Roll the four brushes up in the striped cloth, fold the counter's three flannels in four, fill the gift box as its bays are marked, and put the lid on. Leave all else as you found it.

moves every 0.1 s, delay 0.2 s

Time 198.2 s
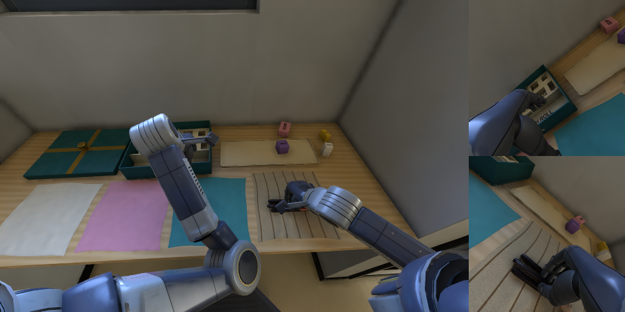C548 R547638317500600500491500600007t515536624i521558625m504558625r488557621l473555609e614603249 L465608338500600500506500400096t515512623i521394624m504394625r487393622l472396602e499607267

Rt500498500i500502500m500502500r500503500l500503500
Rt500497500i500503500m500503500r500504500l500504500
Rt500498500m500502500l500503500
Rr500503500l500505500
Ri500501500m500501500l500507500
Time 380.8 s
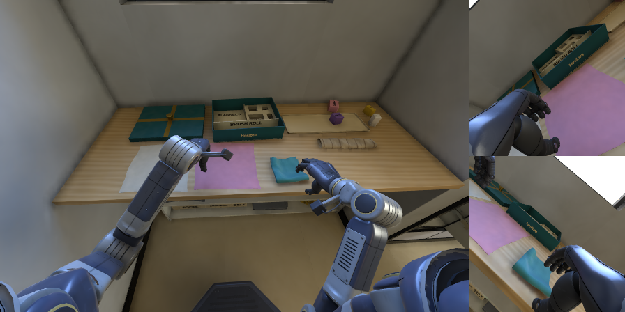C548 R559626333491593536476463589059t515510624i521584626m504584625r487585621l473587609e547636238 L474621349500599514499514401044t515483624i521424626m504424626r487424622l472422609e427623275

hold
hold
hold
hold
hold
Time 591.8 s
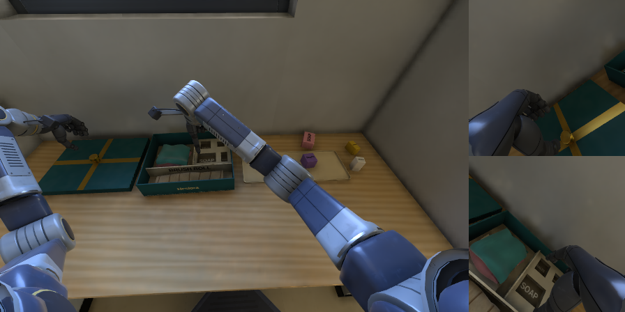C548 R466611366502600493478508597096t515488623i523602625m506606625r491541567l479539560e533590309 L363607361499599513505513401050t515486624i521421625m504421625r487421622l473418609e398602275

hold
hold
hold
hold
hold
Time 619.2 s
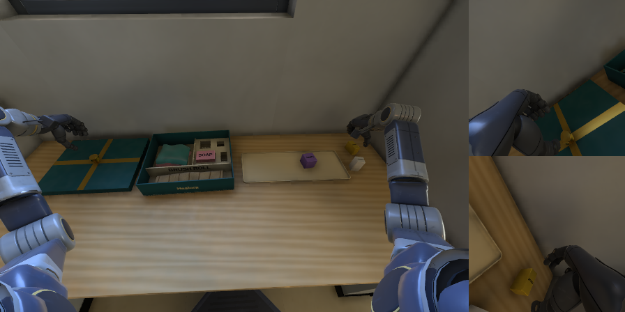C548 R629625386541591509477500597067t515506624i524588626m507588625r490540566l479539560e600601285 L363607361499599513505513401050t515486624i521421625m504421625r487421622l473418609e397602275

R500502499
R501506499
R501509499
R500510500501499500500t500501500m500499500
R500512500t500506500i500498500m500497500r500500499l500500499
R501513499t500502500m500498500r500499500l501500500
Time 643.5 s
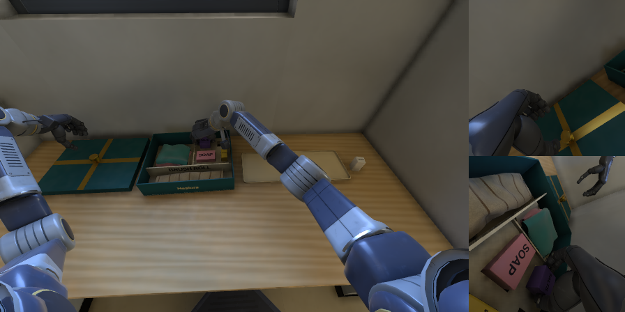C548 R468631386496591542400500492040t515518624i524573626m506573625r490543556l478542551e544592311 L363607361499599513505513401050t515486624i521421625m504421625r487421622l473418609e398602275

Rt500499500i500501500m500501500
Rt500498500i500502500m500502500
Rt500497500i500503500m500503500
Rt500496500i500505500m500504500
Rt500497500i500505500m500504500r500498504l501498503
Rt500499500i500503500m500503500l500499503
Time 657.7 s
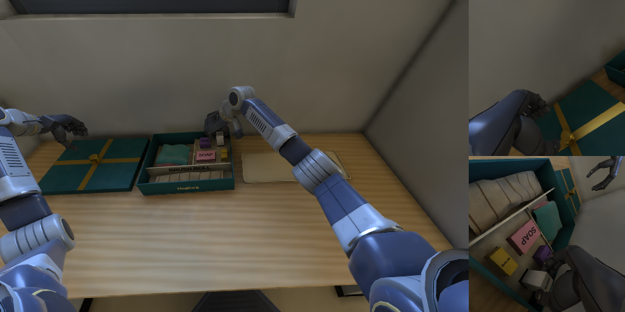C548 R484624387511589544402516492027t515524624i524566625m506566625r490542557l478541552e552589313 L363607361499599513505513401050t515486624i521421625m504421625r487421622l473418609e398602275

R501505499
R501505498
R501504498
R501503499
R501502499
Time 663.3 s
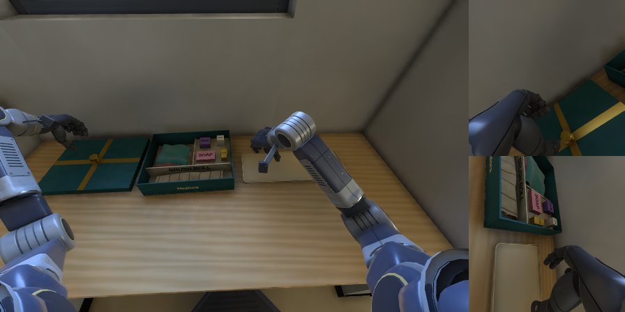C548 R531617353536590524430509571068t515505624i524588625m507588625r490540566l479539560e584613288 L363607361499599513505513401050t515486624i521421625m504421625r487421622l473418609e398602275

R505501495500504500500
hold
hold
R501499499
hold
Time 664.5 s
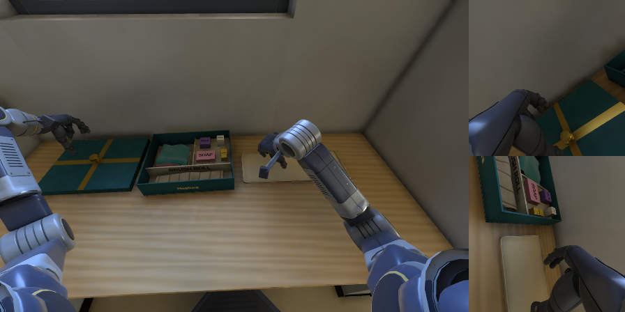C548 R535618350538590520437509577070t515505624i524589625m507590625r490540566l479539560e585614286 L363607361499599513505513401093t515507624i523399625m506400626r489456591l478455592e398602275

Ll500499487
Lt500501500l500499497
L501501499t500499501i500502501m500502500r500500499l500499497
L500504500499501500500
L499507501497501500500t500496501i500504501m500505500
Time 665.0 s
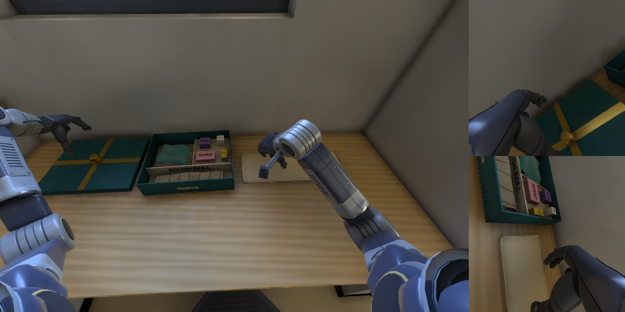C548 R535618350538590520437509577070t515505624i524589625m507590625r490540566l479539560e585614286 L363607361499599513505513401096t515512623i523394624m506394625r490460567l478461561e398602275

L498510501496501500500t500495502i500502501m500501500
L498513502496501500500t500489502i500504501m500503500r500500499l501500499
L498514502496502500500t500494500i500505500m500505500l501500500
L497514502496502500500t500492500i500510500m500511500
L497515502496501500500t500500501i501500500m500501500
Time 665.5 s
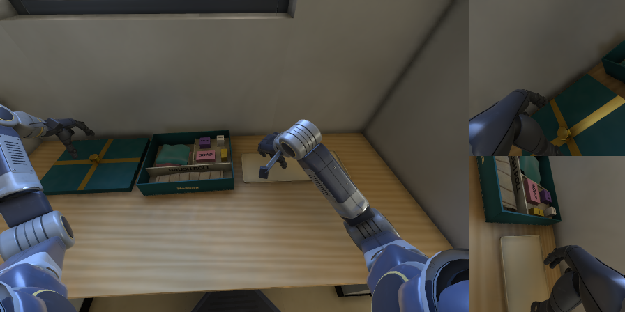C548 R535618350537590520437509577070t515505624i524589625m507590625r490540566l479539560e585614286 L362614362500600506502506400088t515503625i523401626m506399625r490460566l479461559e397600277

L498516502496501500500t500504499i501500500m500502500
L499516501497501500500t500498498i500503500m500505500
L499515500t500494499i500510500m500512500
L500516500t500491499i500510499m500511500
L501515499t500490500i500509500m500505500
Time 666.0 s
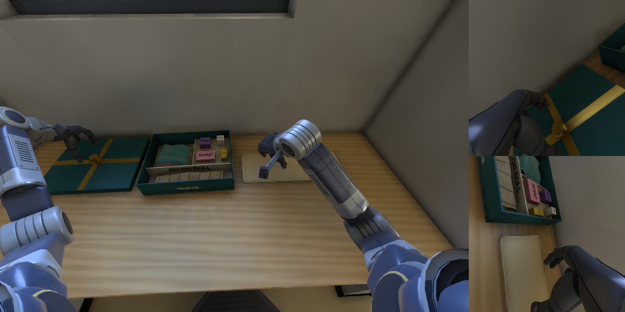C548 R535618350537590520437509577070t515505624i524589625m507590625r490540566l479539560e585614286 L360623363500600500500500400075t515498625i524408626m506409626r490460566l479461560e398599278

L501514499t500497500i500503500m500505500
L500511499t500496500i500505500m500505500
L501508500t500497500
L501505500
L501502499t500500499i500501500
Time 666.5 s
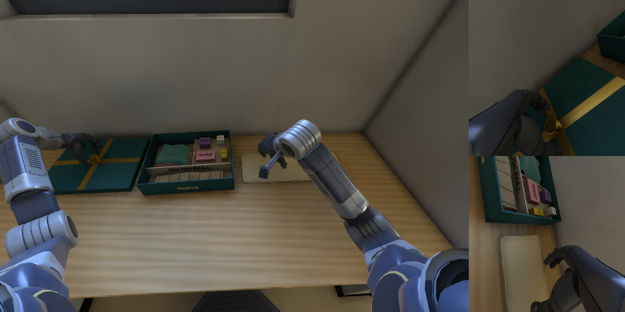C548 R535618350537590520437509577070t515505624i524589625m507590625r490540566l479539560e585614286 L360631363500600500500500400057t515490625i524418626m506419626r490460566l479461560e399602277

Lt500495500i500503500m500503500l500500499
Lt500498500i500501500m501500500l500501500
Lt500496500i500502500m500502499
Lt500496500i500505500m500505500r500500501
Lt500495500
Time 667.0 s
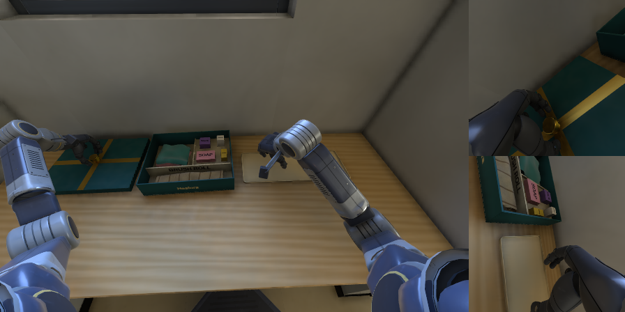C548 R535618350537590520437509577070t515505624i524589625m507590625r490540566l479539560e585614286 L360631363500600500500500400050t515486624i524421625m506421625r490460566l479461559e399602277

Lt500496500i500505500m500505500
Lt500496500i500505500m500505500
Lt500496500i500505500m500505500
Lt500496500i500505500m500505500
Lt500496500i500505500m500505500
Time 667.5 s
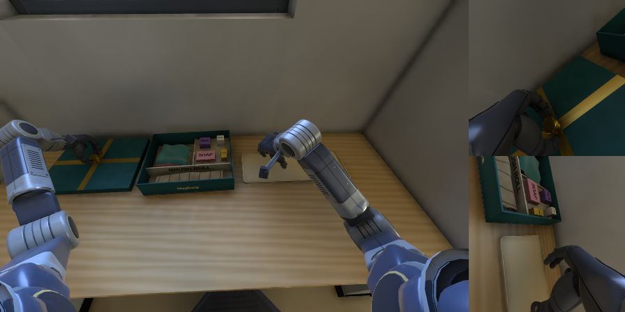C548 R535618350537590520437509577070t515505624i524589625m507590625r490540566l479539560e585614286 L360631363500600500500500400036t515480624i524429626m506429625r490460566l479461560e399602277

Lt500496500i500505500m500505500
Lt500496500i500506500m500505500
Lt500495500i500506500m500505500
Lt500495499i500503499m500502499r500500499
Lt501483496i499507498m500506497r500500498l500499498
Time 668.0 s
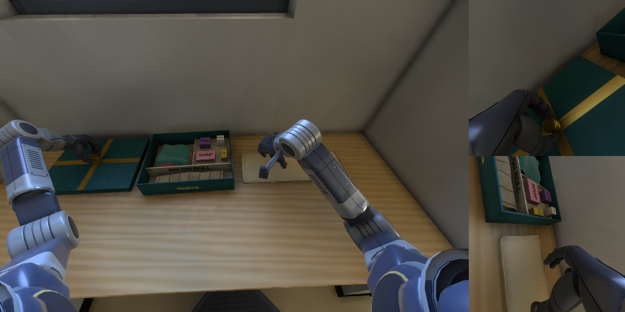C548 R535618350537590520437509577070t515505624i524589625m507590625r490540566l479539560e585614286 L360631364500600500500500400026t515476625i524435626m506435626r490460566l479461560e399602277

Lt502473491i498511496m500511495r500500497l501500497
Lt503471490i498513495m500512494r500500497
Lt503471490i498515495m499514494r500500497l501499497
Lr500500497l501500497
Lr500500497
Li497515495r500500497l500500498
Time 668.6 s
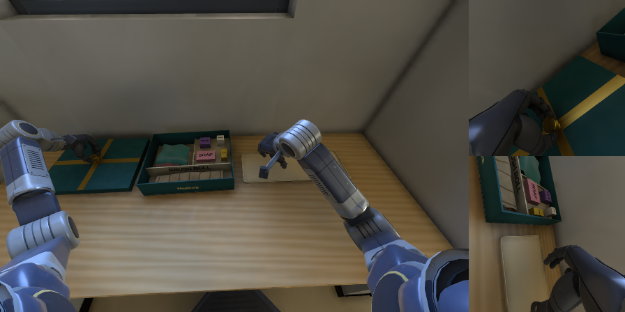C548 R535618350537590520437509577070t515505624i524589625m507590625r490540566l479539560e585614286 L360631363500600500500500400022t515473624i525436625m506436625r490460562l479460555e399602277

hold
Lr500499497l500499498
hold
L501498499
L501497499m500513495r499499499l500499499
L501494499
L501491499
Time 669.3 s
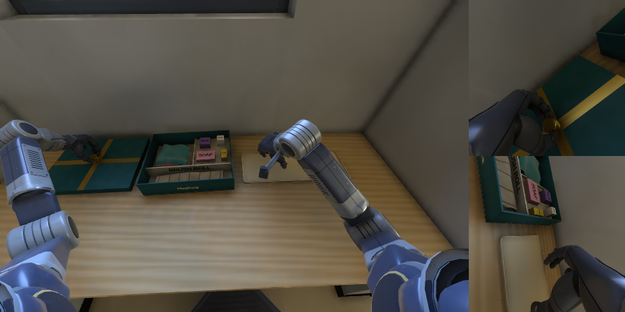C548 R535618350538590520437509577070t515505624i524589625m507590625r490540566l479539560e585614286 L360631363500600500500500400022t515473624i524436625m505436625r491460557l479460552e399602277

L501489499r500499499l500499499
L501487499
L501486499
L501487499r500498499
L501485499
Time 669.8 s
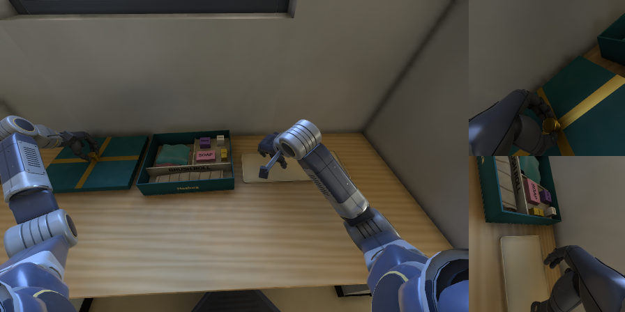C548 R535618350538590520437509577070t515505624i524589625m507590625r490540566l479539560e585614286 L360627363500600500500500400022t515473624i524436625m506436625r490458556l478458551e398600278

L502480499
L503475499
L503471499
L506470498
L512469499
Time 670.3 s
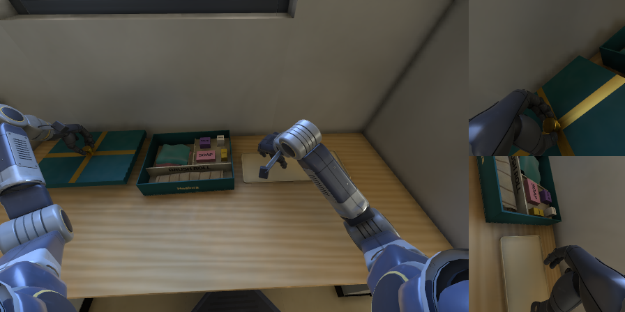C548 R535618350538590520437509577070t515505624i524589625m507590625r490540566l479539560e585614286 L360617363500600500500500400022t515473624i524436625m506436625r490457556l478458551e397596280

L522476499
L531487499
L536497498e508514499
L536499499
L535499499
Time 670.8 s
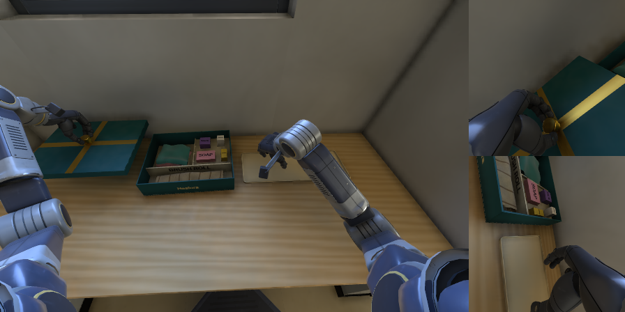C548 R535618350538590520437509577070t515505624i524589625m507590625r490540566l479539560e585614286 L369606363500600500500500400022t515473624i524436625m506436625r490457556l478458551e398596281

L536498499
L537499499
L536499498500499500500
L536498499
L536498499
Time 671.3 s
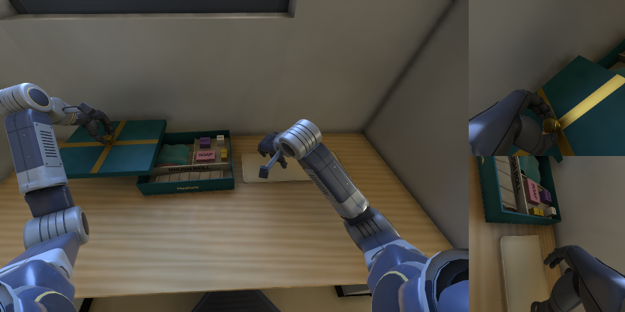C548 R535618350538590520437509577070t515505624i524589625m507590625r490540566l479539560e585614286 L391606364500600500501500400022t515473624i524436625m506436625r490457556l478458551e405605281

L536499499
L536499498
L536499498
L536498499
L536498499499499500500
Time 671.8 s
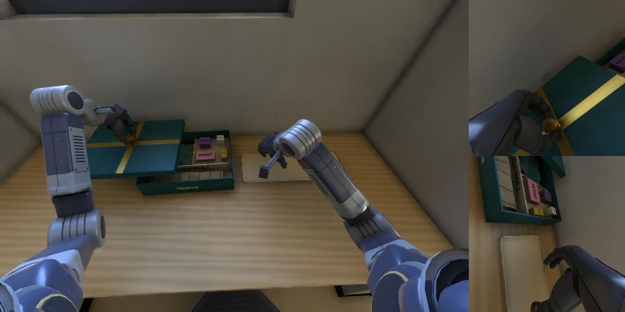C548 R535618350537590520437509577070t515505624i524589625m507590625r490540566l479539560e585614286 L411606363500600500501500400022t515473624i524436625m506436625r490457556l478458551e412609283

L536499499e510501505
L536499499e509501505
L535499499
L536499499
L536499499
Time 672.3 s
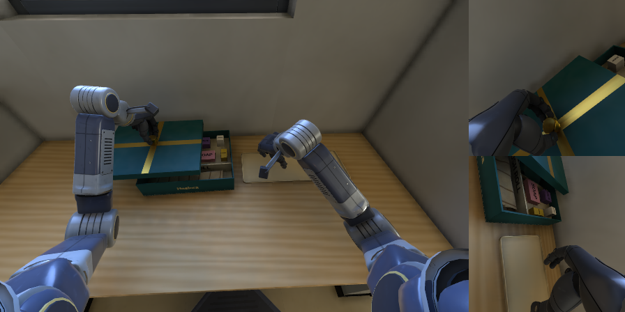C548 R535618350537590520437509577070t515505624i524589625m507590625r490540566l479539560e585614286 L431606364500600500502500400022t515473624i524436625m506436625r490457556l478458551e418610286

L533501498
L529504498
L525506499
L521506499
L517506499
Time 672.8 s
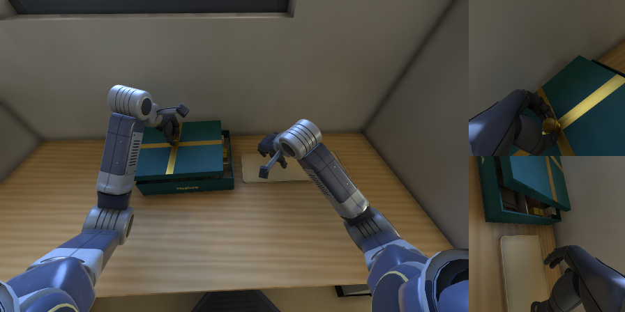C548 R535618350537590520437509577070t515505624i524589625m507590625r490540566l479539560e585614286 L448607364500600499502499400022t515473624i524436625m506436625r490457556l478458551e425611288

L513504499
L507502499
hold
hold
hold
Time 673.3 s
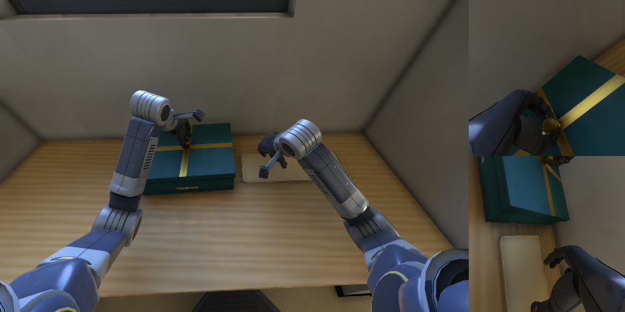C548 R535618350537590520437509577070t515505624i524589625m507590625r490540566l479539560e585614286 L456610364500600499502499400022t515473624i524436625m506436625r490457556l478458551e428612288

hold
hold
hold
L499499499
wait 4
L500500499501499500500t504471490i497516495
L500502499
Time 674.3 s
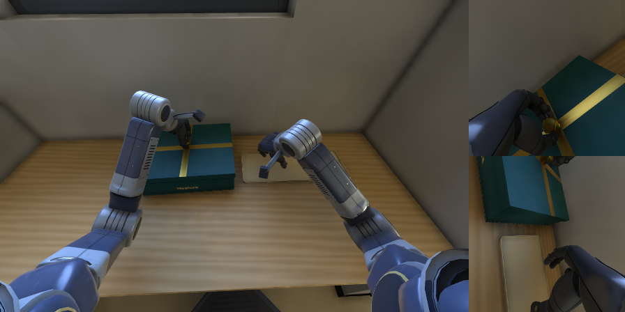C548 R535618350537590520437509577070t515505624i524589625m507590625r490540566l479539560e585614286 L455610364500600499502499400022t515473624i524436625m506436625r490457556l478458551e428612288

L500503499500500500500
L500503499
L500502499
L500502499
L500502499
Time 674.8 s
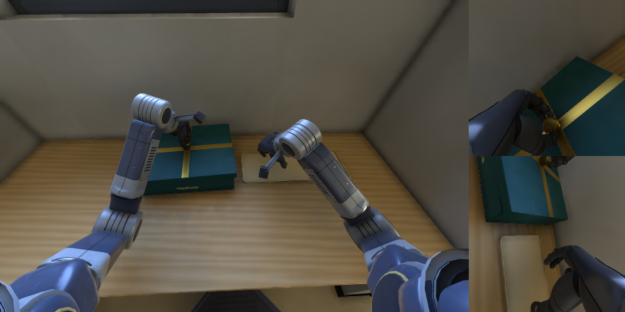C548 R535618350537590520437509577070t515505624i524589625m507590625r490540566l479539560e585614286 L455612364500600500503500400022t516473624i524436626m506436625r490457556l478458551e428613287

L500504499
L500506499
L500499499500500500500
hold
hold
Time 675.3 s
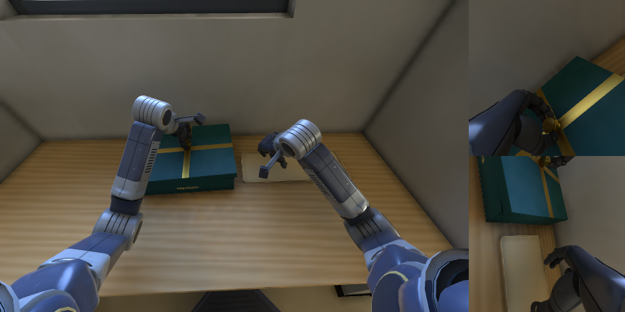C548 R535618350537590520437508577070t515505624i524589625m507590625r490540566l479539560e585614286 L455613364500600501503501400022t516473624i524436626m506436625r490457556l478458551e428614287

hold
hold
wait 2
L500499498t502471489m500512495
L500497497500501501500
L501496497501501501500
